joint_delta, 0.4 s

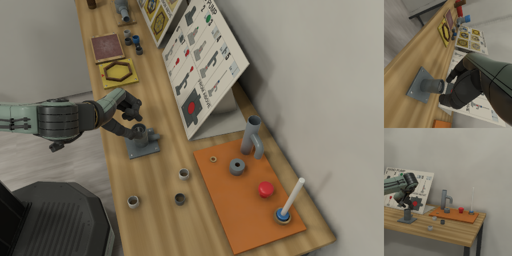R joints 8 -9 107 49 -78 -122, 497 101 91, 61 12 -79, -16 99 3, 23, tips 20 27 149, 20 85 151, 8 52 90, -13 49 79. Torso joints 745. Base. Camera 668 -426 745, -2 63 -78, 100 4 0

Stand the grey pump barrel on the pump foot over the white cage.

R544599460515408497506t500496500i500504499m500499500r500500500 B500500500
